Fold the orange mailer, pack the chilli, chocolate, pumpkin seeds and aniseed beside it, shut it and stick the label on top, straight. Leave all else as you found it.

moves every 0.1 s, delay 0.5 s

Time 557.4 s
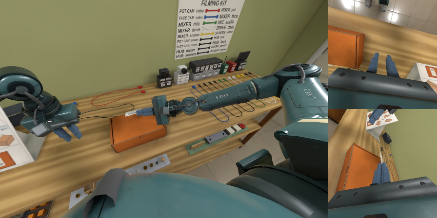C544 R470587333404527511481413546000e592544323 L422588307500600500408500462021e376522248 E478544

R501512497496500498500 L542512534
R499507500496500498500 L546514526502500501500
L544519519
R500500500 L538523514
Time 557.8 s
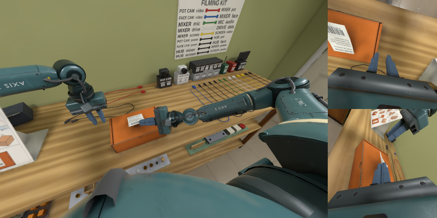C544 R472598329405529510479415549000e594554321 L435593330500600499408500462021e395525272 E478544

L522516508
L507506503
hold
R500500500
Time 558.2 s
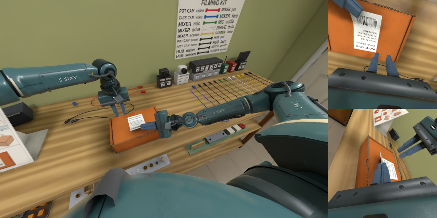C544 R472603328406532508477419553000e593555321 L451598343500600499408500462021e408530282 E478544

hold
hold
L502506499
L504512498
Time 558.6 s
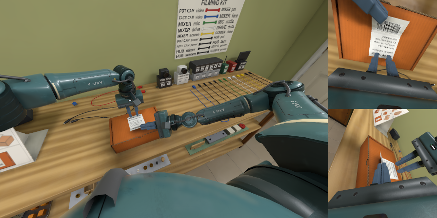C544 R472603328406532508477419554000e593555321 L461604346500600500408500462021e418534287 E478544

L504514498
L502512500
R500499500
R500497500500500500514 L500507500
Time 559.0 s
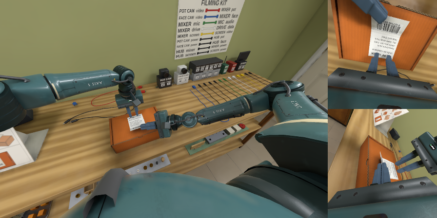C544 R472603328406532508477419554000e593555321 L461604347500600501408500462021e417534287 E478544

hold
hold
hold
R501500500
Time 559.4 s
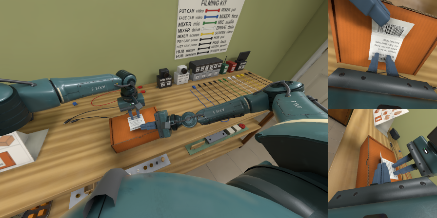C544 R472603329406532508477419554000e593555322 L463608346500600501408500462021e418537288 E478544

R503499494
R506497488
R510494483
R515491483500501500500 L500505500
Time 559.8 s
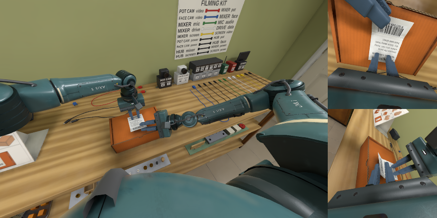C544 R472602328406532508477419554014e592554322 L463608346500600501408500462021e418537288 E478544

R527486492502505501500 L501499498
R537481503504510502500 L503493493
R541479513505512502500 L508492482
R540480520505512502500 L511497474e490489495
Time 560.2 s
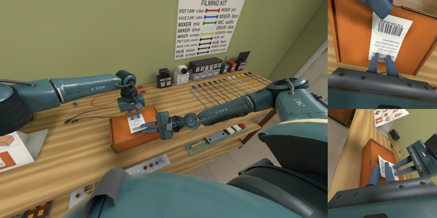C544 R474601325406532508477419554014e594552322 L463608346500600501408500462021e418537288 E478544

R538481526506513503500 L507507481e495496498
R536483528505513503500 L502513493
R536483530505512502500 L500510500
R534485528505512502500 L500504500
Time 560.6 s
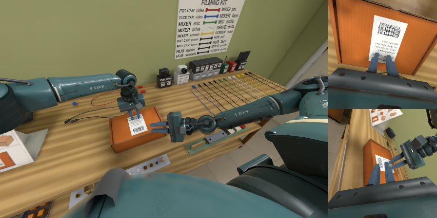C544 R487595322407530519484417553014e604547313 L464607344500600500408500462021e417536287 E478544

R521491518503508501500 L501498498
L503492493
L508492482
R500500499 L511497474
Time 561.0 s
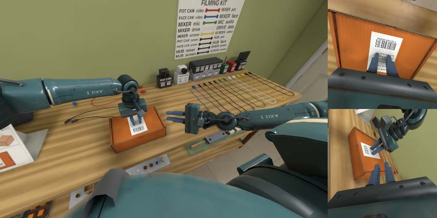C544 R503586334411524539497412548014e618544296 L466609337500600501408500462021e415534286 E478544

L508507481
L502513493
L500510499
L500503500
